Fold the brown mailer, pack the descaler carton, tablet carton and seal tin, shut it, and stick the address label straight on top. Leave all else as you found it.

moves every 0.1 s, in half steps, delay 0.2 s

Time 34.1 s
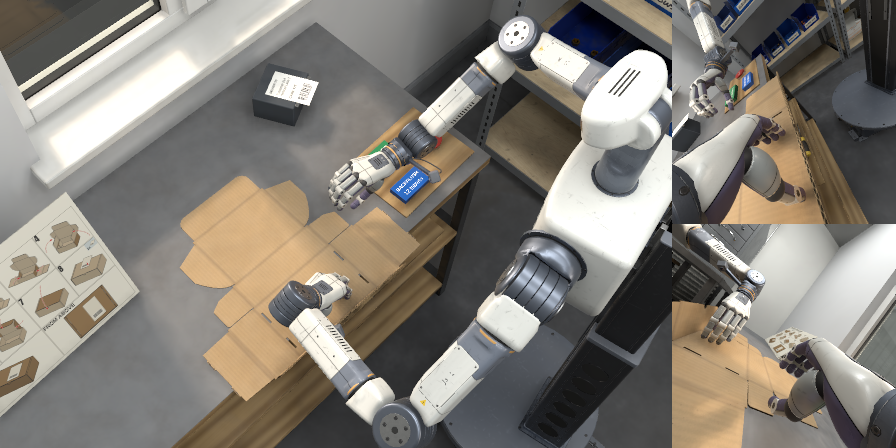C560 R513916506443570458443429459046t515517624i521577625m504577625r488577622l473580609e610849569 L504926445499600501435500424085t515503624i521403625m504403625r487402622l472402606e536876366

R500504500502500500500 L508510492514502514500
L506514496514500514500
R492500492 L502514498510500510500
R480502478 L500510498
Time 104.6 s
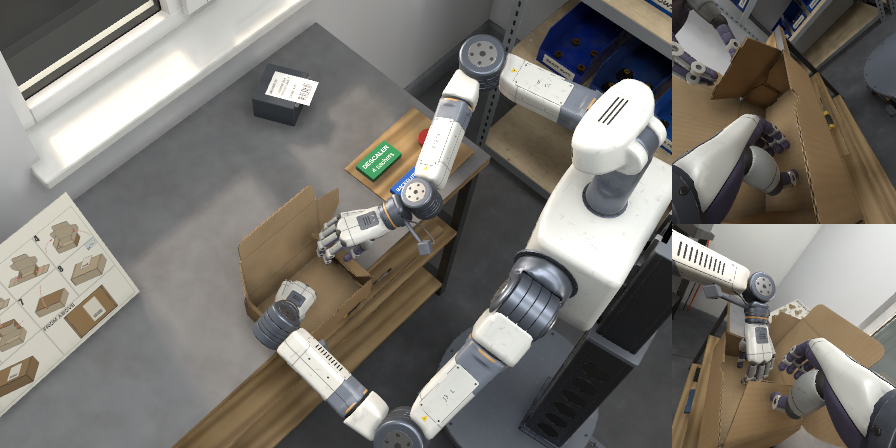C560 R507894461458590487414456474036t514523624i521573625m504576625r488572622l472574609e582840548 L484926444483597514449503414033t515479624i520431626m504430625r488430621l473428609e536893365

R539488549494502518500t501484501i500513501m500510501r500513500l500513500
R559494565494502520500t501485500r500510500e567540579 Lt511487498i501500500
R569502573492500520500t501490500e581542579 Li501499500
R575512573494494516500 Li501498500
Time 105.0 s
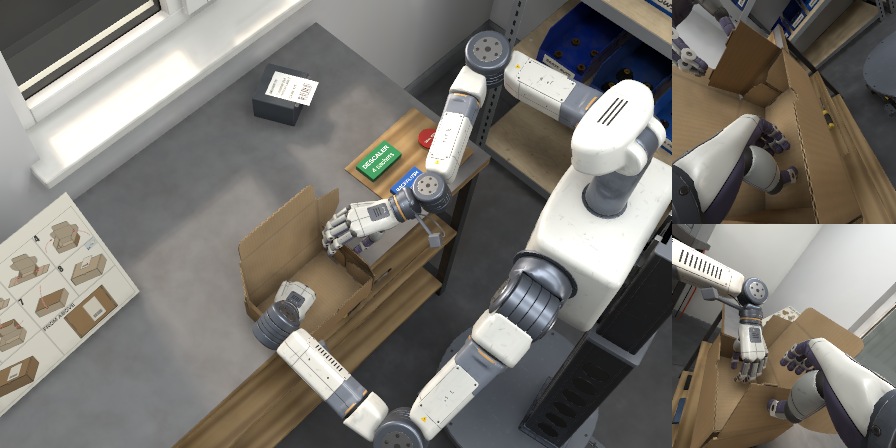C560 R512892467449585485419447475060t515510624i521585626m504585626r488585622l473586610e587845554 L484926444482597514449503414029t516475624i520433625m504430625r488430621l473428609e536893365

R579522571496488510500t500499500
R581532569496482506500t500504500e621532572
R579538565496480504500e625528560 Lt510488498
R571544559498486502500e619530546
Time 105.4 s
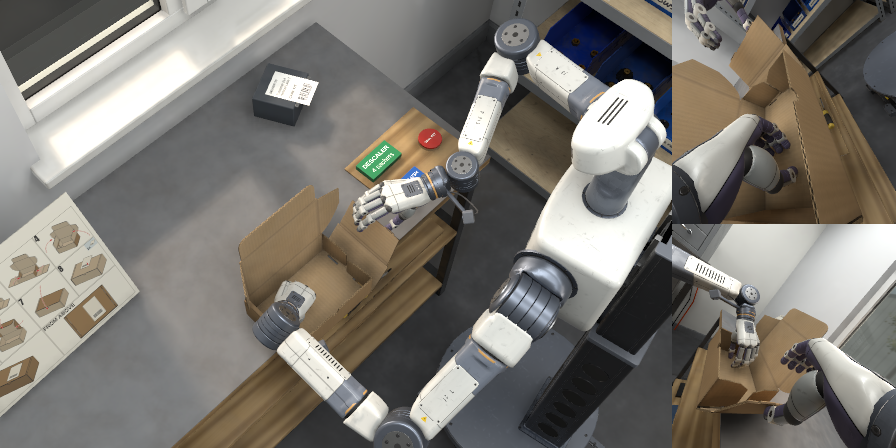C560 R529894482441578479427438473068t515503624i521586626m504586626r488586622l472588609e607853571 L484926443482597514449503414029t516475624i521431625m504430625r488430621l473428609e536893365

R563552555500492502500e612538529 Lt510488498
R545556541500504500500e580542511
R528556522500516498500
R510550502500524498500 Lt510488498
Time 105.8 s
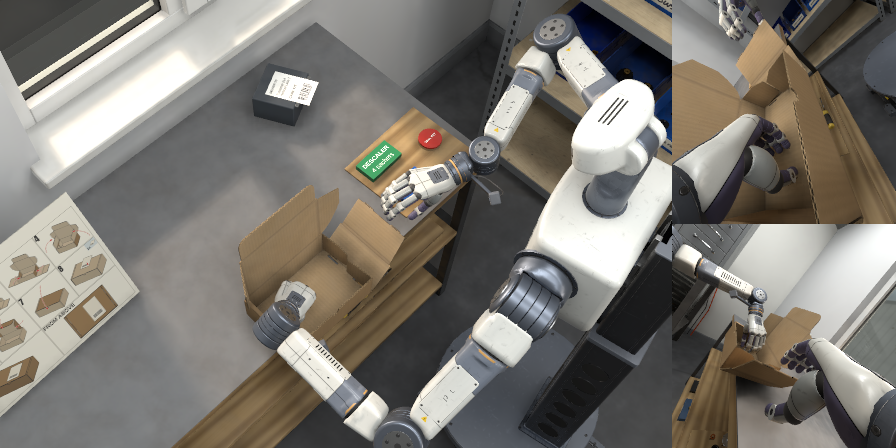C560 R544903494441576473431435467065t515507624i521586626m504586626r488586622l472588609e632860580 L484926444482597514449503414030t516475624i521431625m504430625r488430621l473428609e536893365

R500542490500528500500
R496532488500522500500 Lt510489498
R496520492500514500500
R496510498500508500500
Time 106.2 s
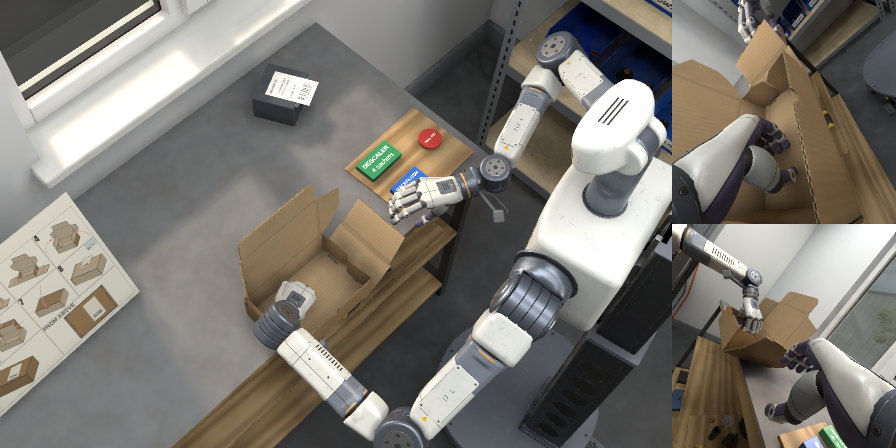C560 R547913494438576483426435480065t515507624i521586626m504586626r488586622l472588609e637871578 L484926444482597514449503414030t516475624i521431625m504430625r488430621l473428609e536893365

Lt509489499
hold
hold
hold
Lt509490498
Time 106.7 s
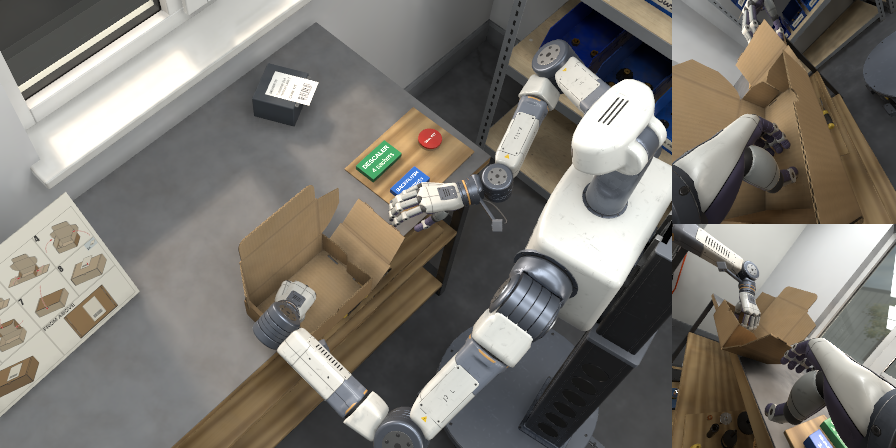C560 R547915493437576486426435484065t515507624i521586626m504586626r488586622l472588609e635876575 L484926444482597514449503414030t516475625i521431625m504430625r488430621l473428609e536893365

hold
R496502502
hold
Lt508490498
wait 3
Re524526492 Lt508491498
Re546552483
Re554562477
Re554560471
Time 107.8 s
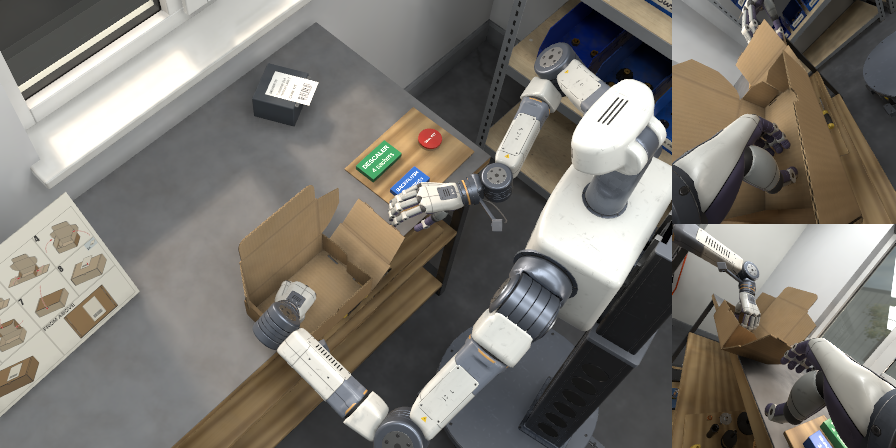C560 R547915493437576486425435484065t515507624i521586626m504586626r488586622l472588609e637878575 L484926444482597514449503414030t515475624i521431625m504430625r488430621l473428609e536893365

Re552558467 Li500499501
Re548556463
Re545554459
Re543552455 Li499498501
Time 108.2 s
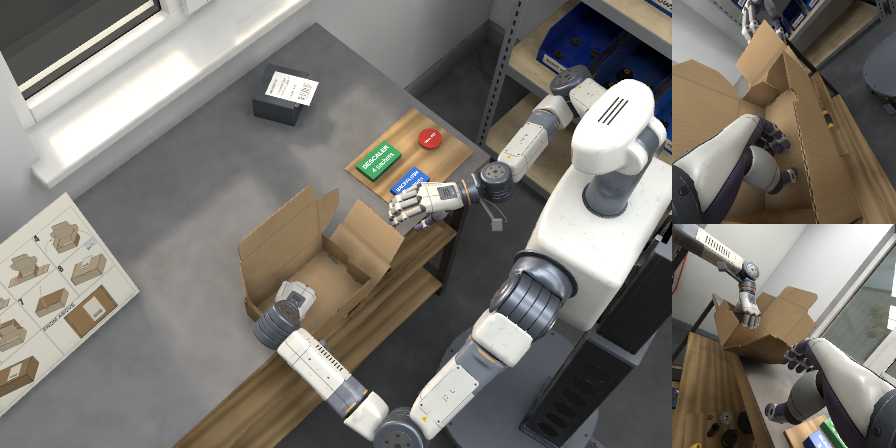C560 R547915493437576486425436483065t515507624i521586626m504586626r488586622l472588609e648890569 L484926444483597514449503414030t515476624i521432625m504430625r488430621l473428609e536893365

Re539550453
Re537548448 Li499497501
Re535544446 Li500497500
Re533542444 Lt509490499i500496500
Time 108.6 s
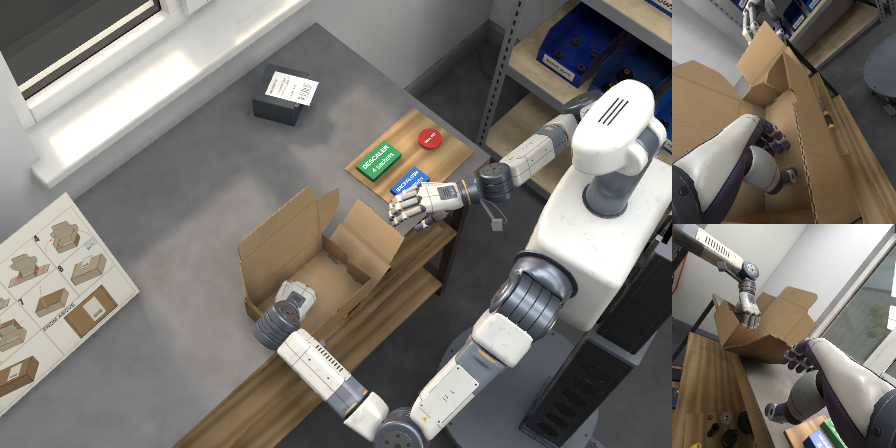C560 R547915493437576486425436483065t515507624i521586626m504586626r488586622l472588609e657901560 L484926444483597514449504414030t515476624i521432625m504430625r488430621l473428609e536893365

Re531540440
Re527538436
Re525536434 Lt508492499
Re521534432 Li501499500
